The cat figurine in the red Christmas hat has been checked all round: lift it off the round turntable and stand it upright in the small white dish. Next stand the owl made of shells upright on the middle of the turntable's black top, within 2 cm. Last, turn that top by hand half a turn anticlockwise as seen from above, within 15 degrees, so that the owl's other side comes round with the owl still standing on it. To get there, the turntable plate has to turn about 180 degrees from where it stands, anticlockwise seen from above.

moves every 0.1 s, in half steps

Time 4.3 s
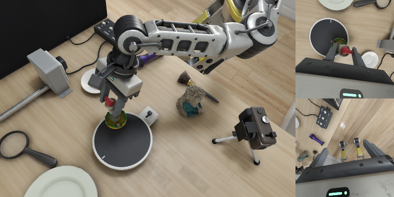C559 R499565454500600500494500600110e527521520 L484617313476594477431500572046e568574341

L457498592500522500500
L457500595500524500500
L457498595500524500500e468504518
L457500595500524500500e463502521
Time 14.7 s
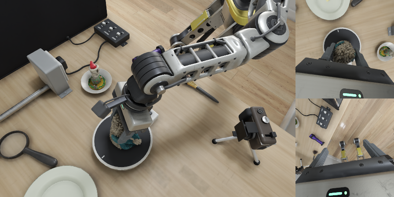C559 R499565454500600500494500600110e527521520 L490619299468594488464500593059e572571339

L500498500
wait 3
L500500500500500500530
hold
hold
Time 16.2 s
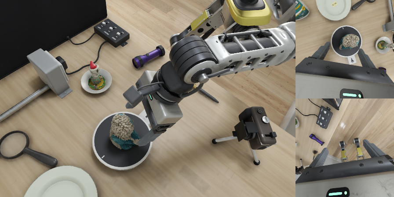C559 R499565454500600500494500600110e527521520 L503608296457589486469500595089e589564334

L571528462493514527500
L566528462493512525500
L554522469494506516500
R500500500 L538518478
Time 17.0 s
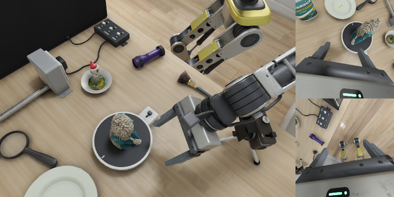C559 R499565454500600500494500600110e527521520 L518614288443581485475500597089e608550334

L497504500502500499460
L488520497502500499460
L471542494500500500460
L456564490500500500460
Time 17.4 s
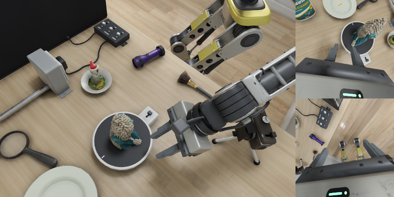C559 R499565454500600500494500600110e527521520 L515618287443581486475500597040e604554334

L449576487500500500460
L453572489
L460560492
L470542492
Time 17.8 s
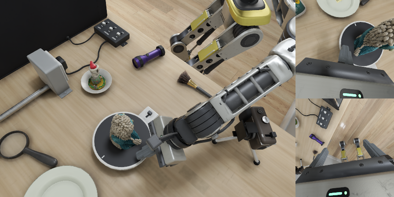C559 R499565454500600500494500600110e527521520 L504634285443581486475500597000e592566334

L479528495
L490514497
L498508501
hold
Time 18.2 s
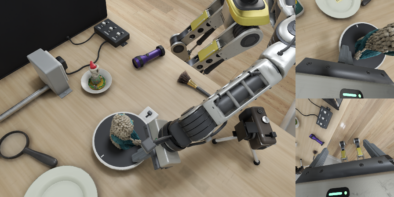C559 R499565454500600500494500600110e527521520 L502636284443580485475500597000e588570334

hold
L511508512500494497500
L521510522500488497500
L525510531502484499500
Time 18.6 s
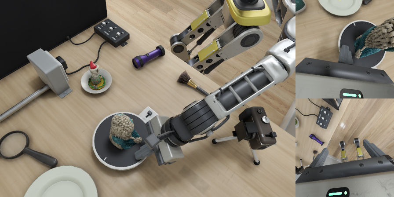C559 R499565454500600500494500600110e527521520 L505636287444581481469501595000e591567334

L524510537502482499500
L521510544502482499500
L517510552502480499500
L510510555502478499500
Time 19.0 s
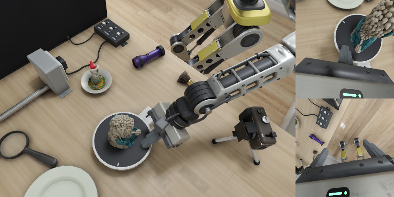C559 R499565454500600500494500600110e527521520 L509636295447580473455501590000e598560333

L502510558502478499500
L492510557502478499500
L483510556502476499500
L474510553503476500500
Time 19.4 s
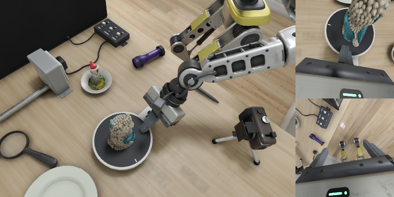C559 R499565454500600500494500600110e527521520 L507636307452581465441501581000e598560333

L465510547503476500500
L457510540502474499500
L453510534500474497500
L450510523502476499500e439540511
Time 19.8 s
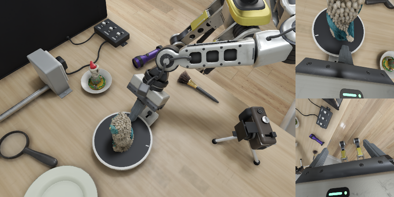C559 R499565454500600500494500600110e527521520 L497636314460580456427500568000e590569334

L450510516502476499500
L450510506502478499500
L453510499502480499500
L458510493502480499500
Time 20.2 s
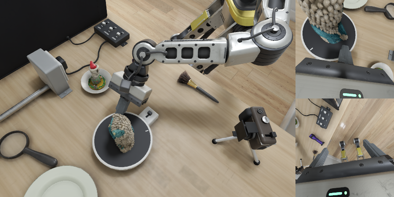C559 R499565454500600500494500600110e527521520 L487636314467580450417500555000e577576338

L460510489502482499500
L466510487502484499500
L472508488502486499500
L482496496
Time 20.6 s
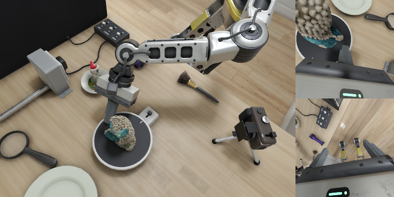C559 R499565454500600500494500600110e527521520 L481636311473580447411501546000e567579343

L493480505
L506454515501500502500
L516438526
L514446527
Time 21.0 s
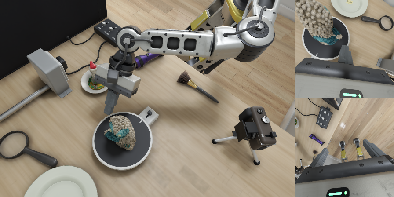C559 R499565454500600500494500600110e527521520 L482626315473581447411500545000e568577341

L510462520
L504480509
hold
hold
L500502500
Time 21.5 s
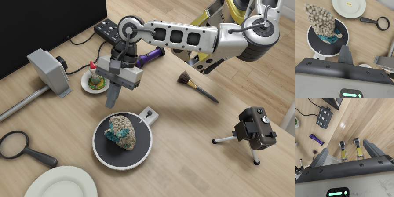C559 R499565454500600500494500600110e527521520 L483623317473581447411500545000e570575340

hold
hold
L508478511500500500540
L516452523500500500540
L527432535500500500540
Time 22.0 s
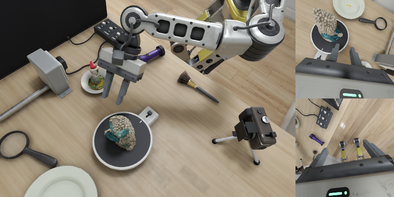C559 R499565454500600500494500600110e527521520 L485616320473581448411500545043e571573339

L537426542500500500540
L542432541500500500537
L540444538
L530458528
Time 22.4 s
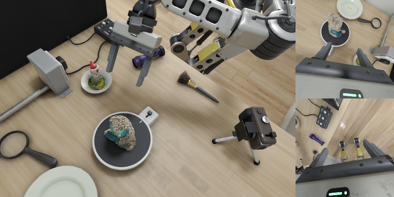C559 R499565454500600500494500600110e527521520 L494602329473581448411500546080e576569337

L523474518
L511488509
hold
L498500501
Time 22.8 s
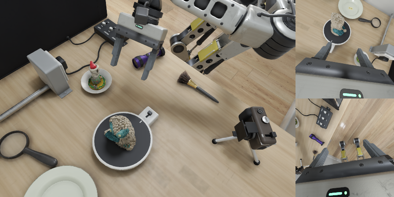C559 R499565454500600500494500600110e527521520 L496600331473581448411500546080e578568336

hold
hold
hold
hold
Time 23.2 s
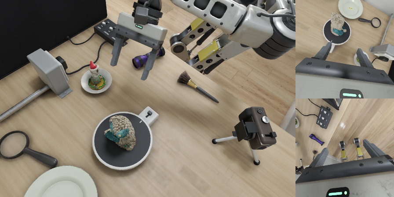C559 R499565454500600500494500600110e527521520 L496600331473581448411500545080e578568336

hold
hold
hold
hold
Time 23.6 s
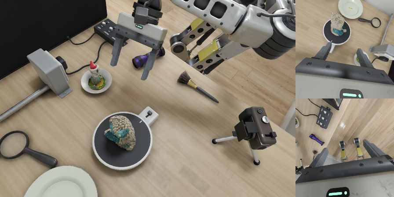C559 R499565454500600500494500600110e527521520 L496600331473581448411500545080e578568336

done
